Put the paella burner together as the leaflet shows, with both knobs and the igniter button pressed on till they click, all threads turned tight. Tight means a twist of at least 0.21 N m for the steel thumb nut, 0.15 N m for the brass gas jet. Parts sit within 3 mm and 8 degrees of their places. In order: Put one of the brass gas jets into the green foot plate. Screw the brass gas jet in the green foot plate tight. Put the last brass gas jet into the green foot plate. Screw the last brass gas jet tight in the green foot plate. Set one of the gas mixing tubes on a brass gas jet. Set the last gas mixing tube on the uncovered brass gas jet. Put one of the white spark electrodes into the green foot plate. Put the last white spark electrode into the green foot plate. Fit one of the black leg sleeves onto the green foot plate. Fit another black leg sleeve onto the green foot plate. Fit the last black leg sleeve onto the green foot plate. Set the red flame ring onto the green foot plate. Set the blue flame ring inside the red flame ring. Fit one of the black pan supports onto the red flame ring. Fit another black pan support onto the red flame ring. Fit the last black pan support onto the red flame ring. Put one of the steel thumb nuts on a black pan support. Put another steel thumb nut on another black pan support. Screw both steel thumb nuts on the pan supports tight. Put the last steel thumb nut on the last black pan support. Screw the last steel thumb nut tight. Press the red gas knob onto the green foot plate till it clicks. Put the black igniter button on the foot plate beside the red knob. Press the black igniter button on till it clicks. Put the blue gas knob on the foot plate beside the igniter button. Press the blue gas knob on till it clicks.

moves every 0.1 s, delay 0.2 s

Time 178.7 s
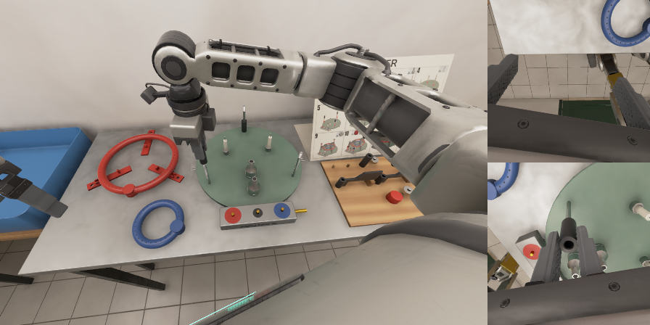C552 R474587325500600499507501600019e545542328 L410572284500600500599500486110e374538225 E478552

R500527500
R500527500
R500528500
R500528500
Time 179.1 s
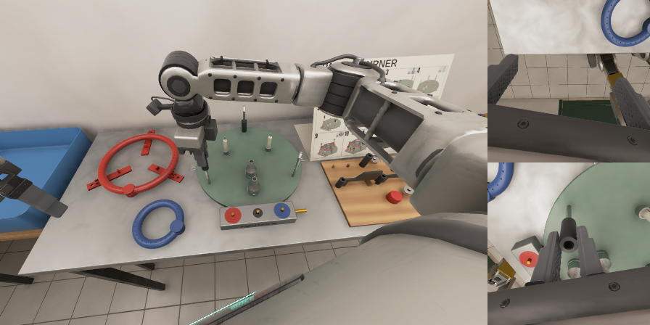C552 R474596325500600499507501600019e546548327 L410572284500600500599500486110e374538225 E478552

R500528500
R500526500
R500518500
R500510500
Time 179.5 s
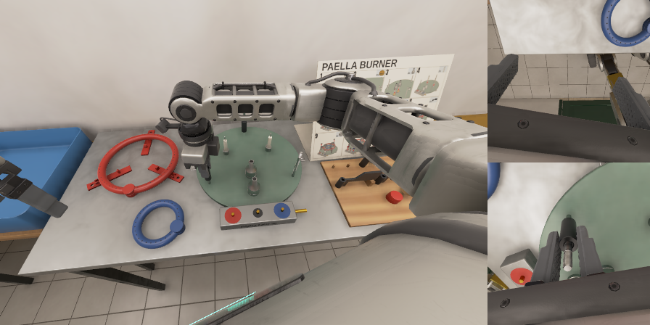C552 R474610325500600499507501600019e546554325 L410572284500600500599500486110e374538225 E478552

hold
hold
hold
R501500500500500500511
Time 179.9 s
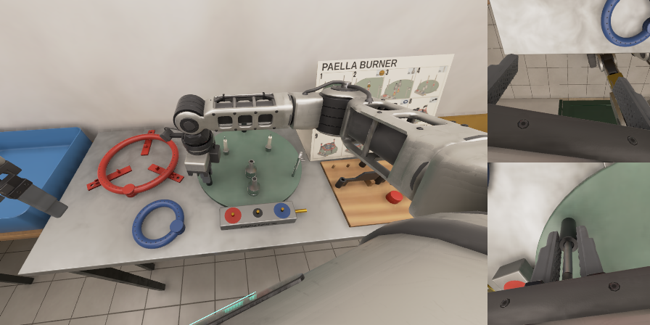C552 R474613325500600499507501600019e546555324 L410572284500600500599500486110e374538225 E478552

hold
hold
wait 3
R499491500
R501481500500500500507e500488504
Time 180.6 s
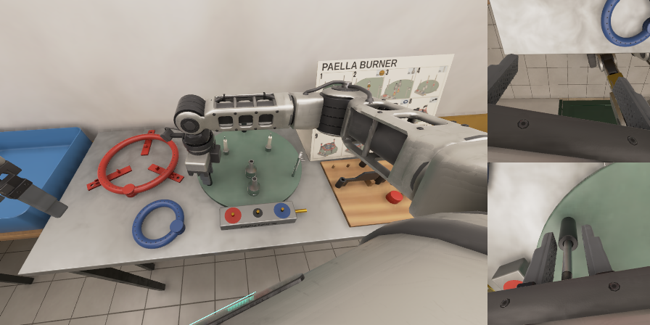C552 R474613325500600499507501600030e546555324 L410572284500600500599500486110e374538225 E478552

R507474499
R517473498
R535475498
R551479499
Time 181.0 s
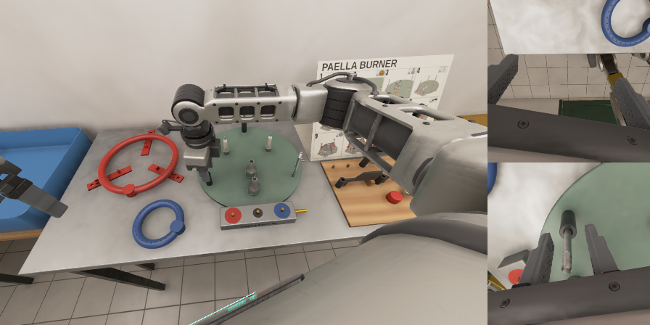C552 R476604325500600500507500600037e550550326 L410573284500600500599500486110e374538225 E478552

R560482500
R562485502
R563487505
R562487507
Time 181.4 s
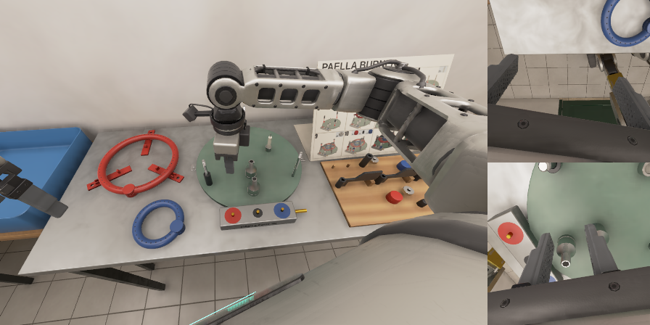C552 R499595325499600500507500600037e574545323 L410573284500600500599500486110e374538225 E478552

R561487509
R560487510
R555492510
R550498510
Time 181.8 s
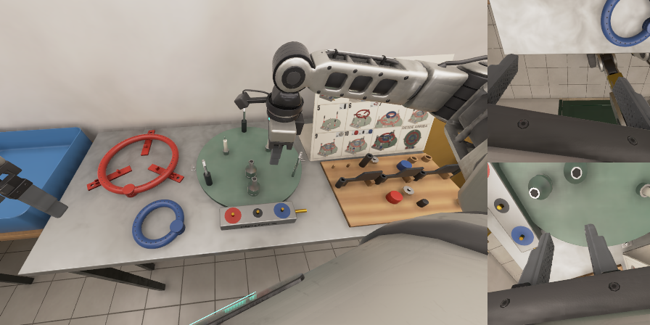C552 R529588329499600500507500600037e599539310 L410573284500600500599500486110e374538225 E478552

R550506511
R553513513
R557517514
R559517514
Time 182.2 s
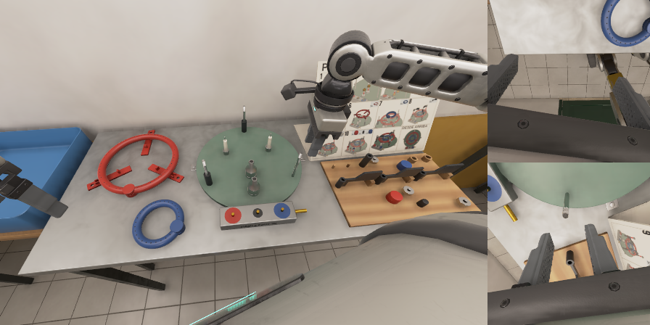C552 R552591333499600499507501600037e613533295 L410573284500600500599500486110e374538225 E478552

R559517513
R559518513
R558518513
R555518511
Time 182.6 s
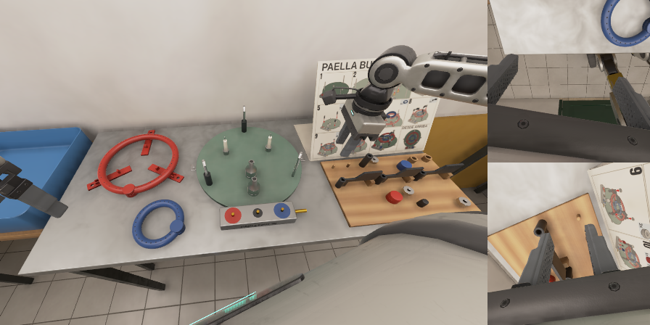C552 R575597339499600499507501600037e619528283 L410573284500600500599500486110e374538225 E478552

R542516507
R527514504
R513508502
hold
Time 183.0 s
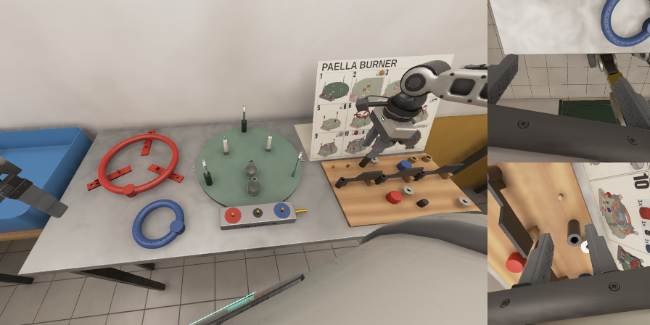C552 R597605343499600499507501600037e621526279 L410573284500600500599500486110e374538225 E478552

hold
hold
hold
R499510500501500500500
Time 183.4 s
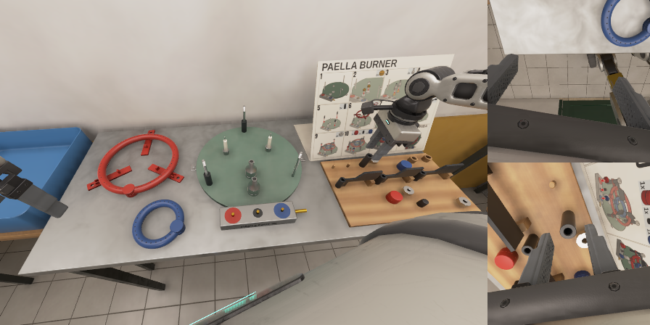C552 R598606343500600499507501600037e621526279 L410573284500600500599500486110e374538225 E478552

R499519500
R500517500
R500510500
R500505500
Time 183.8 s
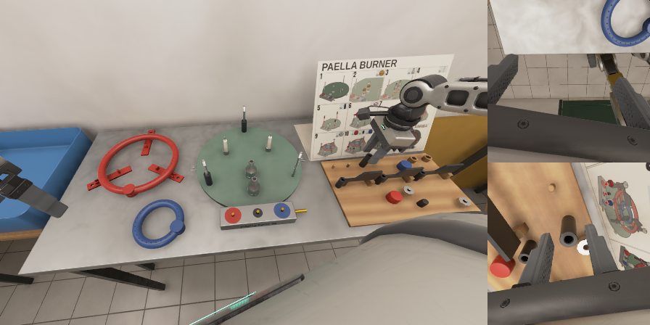C552 R598612343500600500507500600037e620527281 L410573283500600500599500486110e374538224 E478552

hold
hold
R499500500500500500477
hold
hold
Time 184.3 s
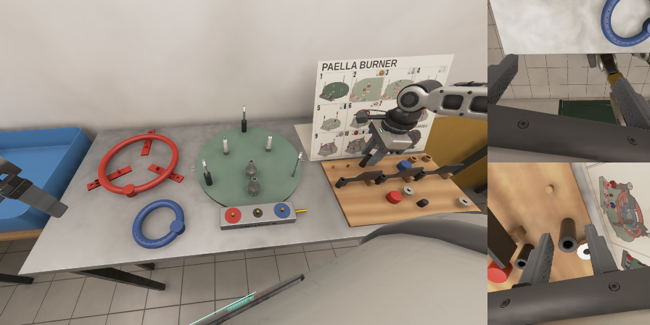C552 R598613343500600500507500600037e620528281 L410573284500600500599500486110e374538225 E478552

hold
hold
R500500500500500500494
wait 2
R500492500
R500484500
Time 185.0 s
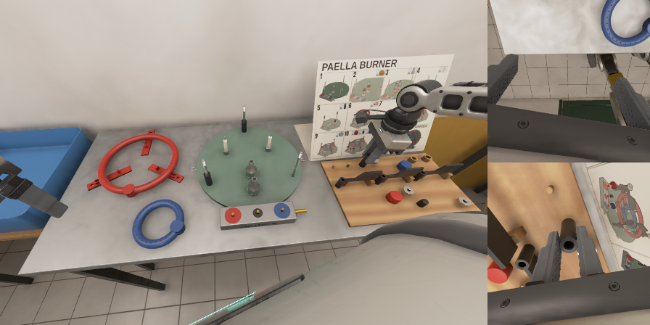C552 R598613343500600500507500600019e620528281 L410573284500600500599500486110e374538225 E478552

R498478499e503499493
R493476499
R478473496500502500500
R463472493500503500500
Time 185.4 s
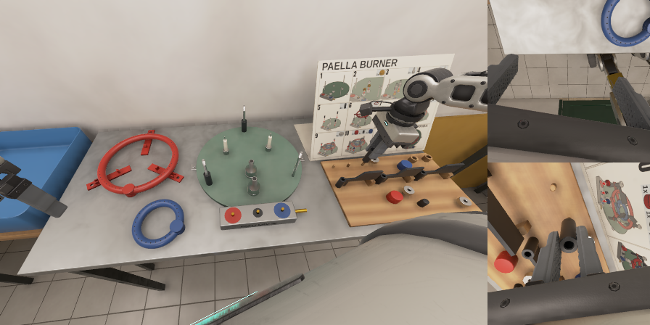C552 R595602342500600500508500600019e621526278 L410572284500600500599500486110e374538225 E478552

R453474492500504500500
R447477491499504500500
R445479491499504500500
R445480491500505500500
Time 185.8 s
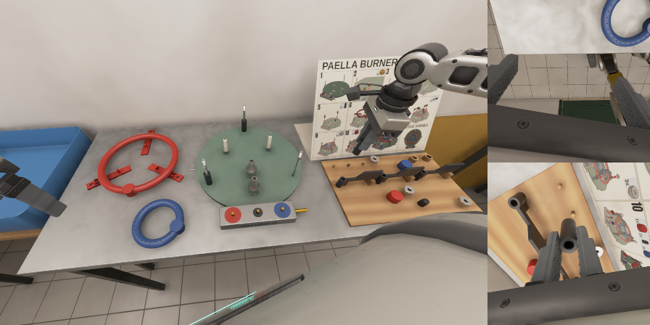C552 R577592339500600500513500599019e620527282 L410572284500600500599500486110e374538225 E478552

R445479490500505500500e484509532
R446480490500505501500e480507534
R451485492500504501500e478505533
R458490493499503500500e476507531
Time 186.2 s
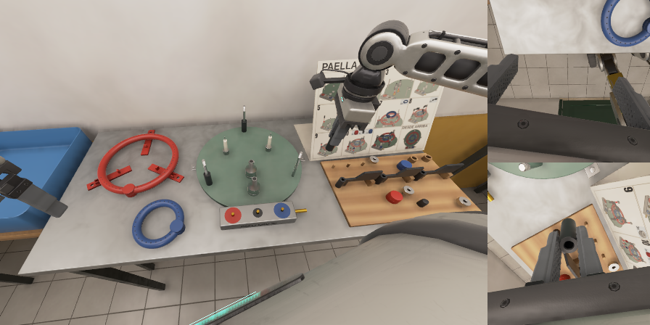C552 R552584335500600501520499598019e613533295 L410573284500600500599500486110e374538225 E478551

R467497494499503500500
R476503495
R487504498500501501500
hold
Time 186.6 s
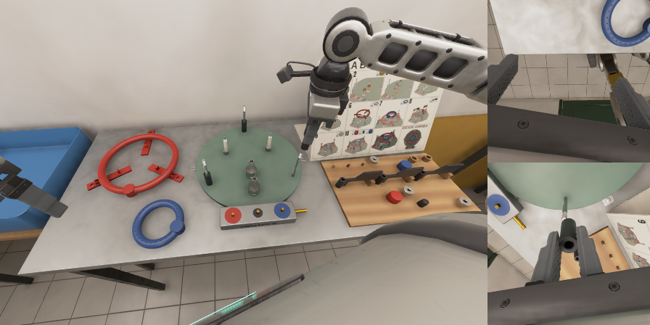C552 R537582332500600500524500597019e604535306 L410572283500600500599500486110e374538225 E478552

R500500500
hold
hold
R501501500
R503502499
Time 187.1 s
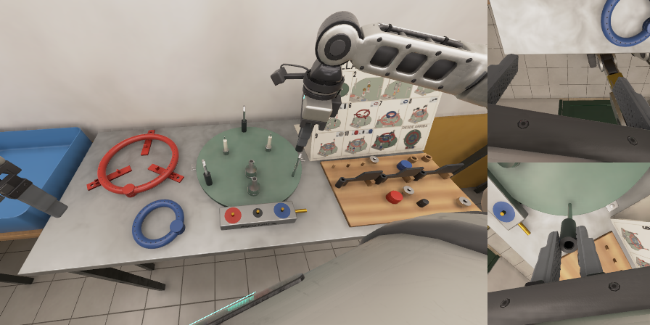C552 R536582332500600500524500597019e603535307 L410572284500600500599500486110e374538225 E478552

R504502499
R503502499
R503502499501500500500
R503502499
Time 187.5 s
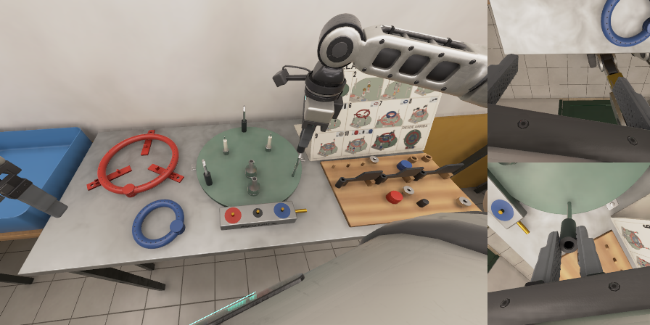C552 R538583332500600500524500597019e604535305 L410572284500600500599500486110e374538225 E478552

R502503500
R501504500
R500504500
R500504500
